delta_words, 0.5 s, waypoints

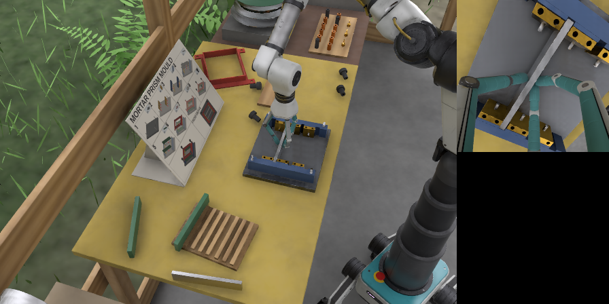R 132 1118 1036, 2 100 1, 95 -1 -31, 9, tips 0 -15 199, 6 7 199, -6 7 198. Base. Camera 1166, -3 74 67, 100 4 0

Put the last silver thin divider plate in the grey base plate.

R away 1 open 27t500491500i515506500m485506501 B500500500
